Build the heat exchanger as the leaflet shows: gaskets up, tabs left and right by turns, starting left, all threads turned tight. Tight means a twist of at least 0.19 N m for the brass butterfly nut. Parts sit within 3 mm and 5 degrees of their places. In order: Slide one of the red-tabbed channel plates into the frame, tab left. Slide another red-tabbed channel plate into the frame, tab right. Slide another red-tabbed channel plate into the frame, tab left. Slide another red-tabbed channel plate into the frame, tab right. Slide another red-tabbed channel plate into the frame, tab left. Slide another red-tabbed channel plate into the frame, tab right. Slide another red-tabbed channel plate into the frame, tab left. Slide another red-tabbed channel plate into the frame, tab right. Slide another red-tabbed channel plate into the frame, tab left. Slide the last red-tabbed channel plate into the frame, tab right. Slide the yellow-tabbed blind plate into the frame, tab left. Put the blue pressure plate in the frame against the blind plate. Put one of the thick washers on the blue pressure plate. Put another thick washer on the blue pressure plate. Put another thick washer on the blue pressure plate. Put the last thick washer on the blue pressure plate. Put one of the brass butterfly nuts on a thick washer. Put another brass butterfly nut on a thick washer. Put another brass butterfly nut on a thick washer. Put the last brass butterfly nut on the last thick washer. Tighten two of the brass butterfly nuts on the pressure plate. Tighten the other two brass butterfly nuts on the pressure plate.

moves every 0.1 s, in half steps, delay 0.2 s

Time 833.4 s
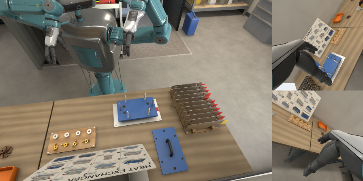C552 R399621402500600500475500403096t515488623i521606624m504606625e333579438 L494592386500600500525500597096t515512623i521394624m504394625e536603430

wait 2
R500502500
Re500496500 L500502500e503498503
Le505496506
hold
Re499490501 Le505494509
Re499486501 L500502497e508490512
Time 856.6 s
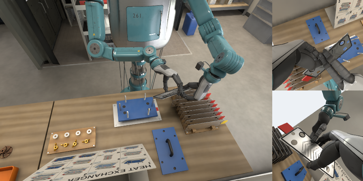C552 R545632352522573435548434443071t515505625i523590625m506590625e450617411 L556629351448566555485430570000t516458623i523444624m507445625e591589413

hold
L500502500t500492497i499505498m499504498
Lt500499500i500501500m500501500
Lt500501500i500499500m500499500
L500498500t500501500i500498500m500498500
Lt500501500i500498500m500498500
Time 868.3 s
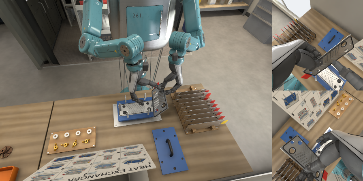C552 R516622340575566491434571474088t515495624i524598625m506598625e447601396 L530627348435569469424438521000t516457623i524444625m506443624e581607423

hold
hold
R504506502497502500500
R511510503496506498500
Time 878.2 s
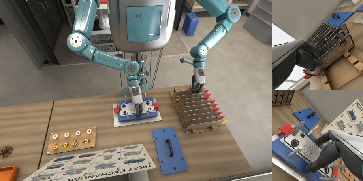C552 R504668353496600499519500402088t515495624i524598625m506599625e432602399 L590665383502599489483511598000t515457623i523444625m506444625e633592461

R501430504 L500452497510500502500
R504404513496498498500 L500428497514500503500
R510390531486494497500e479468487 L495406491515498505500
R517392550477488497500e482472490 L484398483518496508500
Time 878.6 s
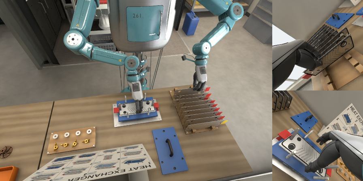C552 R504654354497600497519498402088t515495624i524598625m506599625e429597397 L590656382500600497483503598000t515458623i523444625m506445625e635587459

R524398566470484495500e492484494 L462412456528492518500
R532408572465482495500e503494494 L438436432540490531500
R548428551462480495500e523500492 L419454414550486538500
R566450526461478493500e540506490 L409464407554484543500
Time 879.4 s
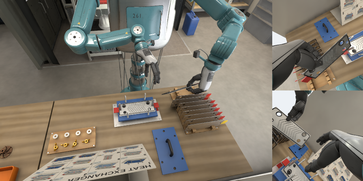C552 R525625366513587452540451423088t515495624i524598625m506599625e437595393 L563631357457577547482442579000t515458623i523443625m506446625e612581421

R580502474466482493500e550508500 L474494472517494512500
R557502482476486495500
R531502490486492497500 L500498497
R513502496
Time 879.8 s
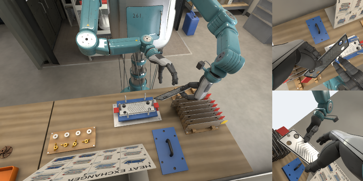C552 R541624360523572435546433442088t515495624i524598625m506599625e447597393 L556628351447565555485430569000t515458624i523443625m506446624e599579412

L500500500
hold
hold
R502506496501498499500
R503512489502498496500
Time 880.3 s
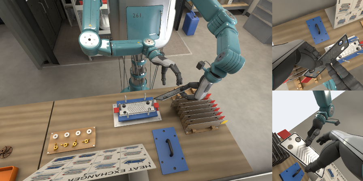C552 R543624360524571433546431444088t515495624i524598625m506598625e448597393 L556628351448566554485430570000t515458624i523443625m506446624e599579412

R505520479502498493500
R508526473502498493500 Lt499485494
R509526472502498496500
R509524478500498497500
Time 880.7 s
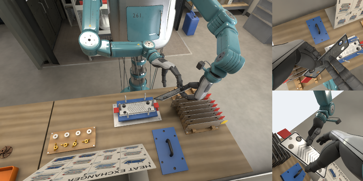C552 R544628357528570435544430444088t515495624i524598625m506599625e448598394 L556628351448566554485430570000t515458624i523443625m506446624e599579412

R506516486
R504508493
Re504496496
hold
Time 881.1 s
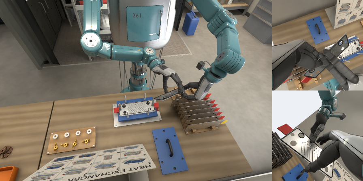C552 R546632353530570435544430444088t515495624i524598625m506599625e449599395 L556628351448566554485430570000t515458624i523443625m506446624e599579412

R500500500
hold
Rt500503500i500497500m500496500
Rt500509500i500492500m500491500
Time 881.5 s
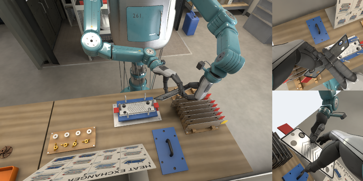C552 R546632352530570435544429444088t515495624i524598625m506599625e449599394 L556628351448566554485430570000t515458624i523443625m506446624e599579412

Rt500512500i500488500m500488501
Rt500504500i500498500m500497500
Rt500510501i500497501m500496500
Rt500517500i499493500m500493499
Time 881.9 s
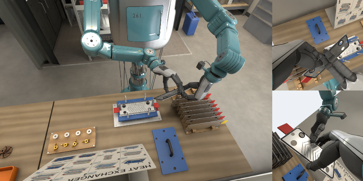C552 R546632352530570435544429444073t515502624i524590625m506590625e449599394 L556628351448566554485430570000t515458624i523443625m506446624e599579412

Rt501518500i499491500m500492499
Rt501518499i499490500m500490499
Rt501519499
hold
hold
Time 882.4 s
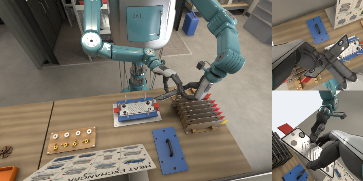C552 R546632352530570435544430444071t515504625i523590625m506590625e449599394 L556628351448566554485430570000t515458624i523443625m506446624e599579412

L500502500t499489496i500505498m500506498
Lt499496499i500502499m500502499
Lt500501500i500499500m500499500
Lt500501500i499499500
L500498500t500501500i500498500m500498500
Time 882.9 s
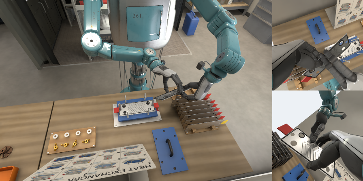C552 R546632352530570435544430444071t515504625i523590625m506590625e449599394 L556629351448566554485430570000t515459624i523443625m506445625e599579412

L501496499t500502500i500497500m500498500
R497500500 L510488490t500504500i500496500m500496500
R492502500503502500500 L522480485497500500500
R473508501513506502500 L536480491486502491500t500504500i500499500
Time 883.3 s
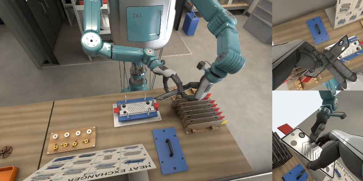C552 R546632352530570435544430444071t515504625i523590625m506590625e449599394 L556628351448566554485430570005t515461624i523440625m506443625e599579412

R452512499525512504500 L549492506475504482500t500503500i500501500
R431518497537518507500e456484494 L554512528465504478500t500503500i501501500m500499500
R419522496544522508500e452478493 L552528547458506473500
R408526496551526510500e449476493 L553538560453508470500
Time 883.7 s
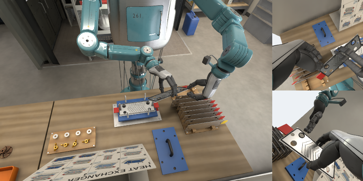C552 R536635352523581446540442430071t515504625i523590625m506590625e443598394 L567627351457579543480445581012t515466624i523439625m506440625e610578418

R391532495559530513500e444472496 L557548570444508464500
R387536494562532513500e443470498 L560556578439510461500
R405538496553526510500 L557554578440512463500
R428540496541520508500 L553556571446510466500
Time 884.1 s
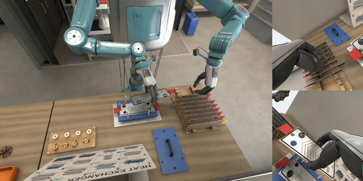C552 R513643352507598480526479406071t515504625i523590625m506590625e431592393 L580638364482598509475487596013t515467624i524439625m506439625e629582441

R459534497524512505500 L544566555457508472500
R483526500510506502500 L531574539467506479500
R494514500 L518566522481504488500
R499506499 L507548507
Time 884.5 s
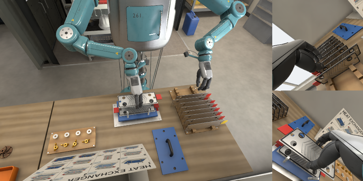C552 R503650353502600499517499402071t515504625i523590625m506590625e427591394 L590649375501598480481520596013t515467624i524439625m506439625e635586457

L501526499
R500500500
hold
hold
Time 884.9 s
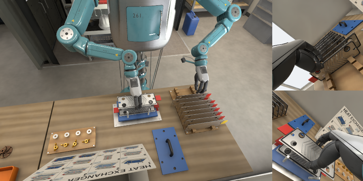C552 R503651352502600500517499401071t515504625i523590625m506590625e427592394 L591658376504597474483526595013t515467624i524439625m506439625e634591461

R500500500 L500506500
R500502500 L500514500501500499500
R500508500500498497500 L500524503e495506494
R499516499 L498528504e495508494
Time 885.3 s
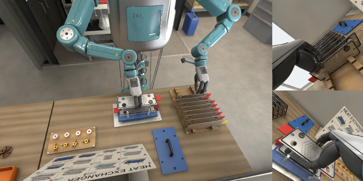C552 R503651352502600499517499401071t515504625i523590625m506590625e427592395 L591659376504597474483526595013t515467624i524439625m506439625e633592461

R497524500500500497500 L500526503504500499500
R500532500 L500522503511500500500t500497500i500502500m500499500
R500540500 L501510499517500503500t500495500i500504500
R500546500 L502502493520500503500t500495500
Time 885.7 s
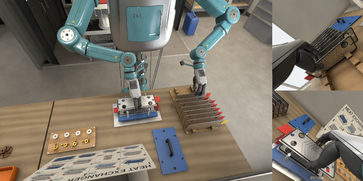C552 R503656352504600500517499402071t515504625i523590625m506590625e427594396 L591665377504598478483522596012t515467624i524439625m506439625e632593459

R501544501e508514506 L500498494516500502500t500495500i500499500
R500540500e508510503 L500498497510500502500t500495500m500499501
R500526500 Lt500495500
R500514500 Lt500498499i499502500m500500501
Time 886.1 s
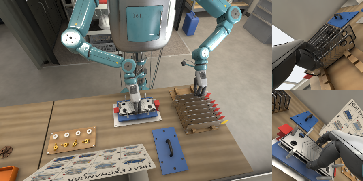C552 R503666352504600500517499402071t515504625i523590625m506590625e428598397 L591665377502599489483511598006t515460624i524440625m506440625e632591456

R500504500 Lt501493497i499506499m500503499
Lt502487495i499509498m500507498
Lt502484494i499510497m499508497
Lt502485494
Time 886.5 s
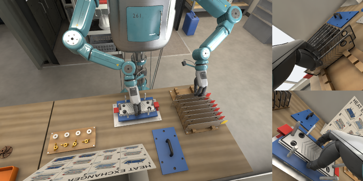C552 R503668352504600500517499402071t515504625i523590625m506590625e429599398 L591665376502599490483511598000t515457623i524442625m506441625e632591456

Rt501514500i500493500m500493500 Lt502485494i498509497
Rt500505500i500498500m500497500 L499490499503500500500
Rt500499500i500501500m500501500 L499478499507500502500
R500496500t500499500i500501500m500501500 L500452497513500502500
R500486500t500499500i500502500m500502500 L500428497514500503500
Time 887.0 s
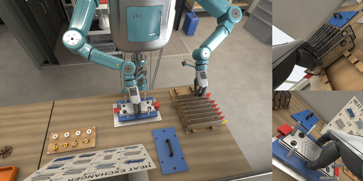C552 R503668352504600500517499402072t515503624i524591625m506591625e429599398 L591664376502600491483509598000t515456624i524443625m506442625e633590455

R500456500t500498500i500502500m500502500 L493406496511496506500
R500426500501502499500t500495500i500506500m500506500 L480400491508488509500e506464480
R503410494507514493500t500494500 L454416477507472519500e490480457
R506412489512528486500 L427442464506458530500
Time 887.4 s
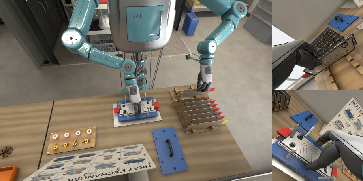C552 R503661352504600500517499401077t515501624i524593625m506593625e427595396 L590648376499600499480500598000t515456624i524443625m506442625e635582452

R510430482519544477500 L408462455509446538500
R515446478525556471500 L400472452510438543500
R518456478526564467500e524498491 L394476452509434544500
R516458479526566467500e524498491 L394478452507434545500
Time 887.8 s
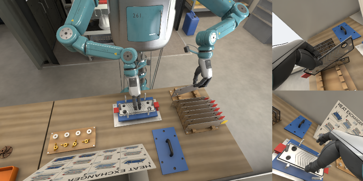C552 R505644350518598508493509401087t515496624i524598625m506598625e429592394 L573636368475597501451487586000t515456624i524443625m506442625e625587437

R516458479528566465500e524502494 L392478453507436545500
R516460479528566465500e526504495 L394480454509436544500
R518460481526566467500 L395480456507436543500
R516462482526564467500 L402482460507442540500
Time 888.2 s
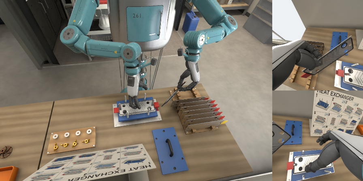C552 R510635346547588511453536419087t515496624i524598625m506598625e434592392 L549631357447584488425461554000t515456624i524443625m506442625e607594424

R516462485526562467500 L426486471505456531500e433510475
R517464486525558471500 L454490480502472520500
R514474489518544478500 L480494491501486510500t501485493i498510496
R510484493512528486500
